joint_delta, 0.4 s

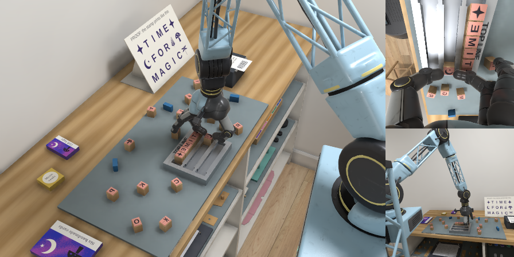R joints 32 47 -8 118 22 14 -50, 500 -357 55, 2 -4 -100, 99 -15 3, 19, tips 0 -25 159, 30 105 171, 0 17 160, -30 114 166. Torso joints 662. Base. Camera 199 599 996, 26 -69 -67, -94 -35 0

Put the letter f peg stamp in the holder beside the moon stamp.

R511490520487438516428516t500492500i500513492m500510500r500508493
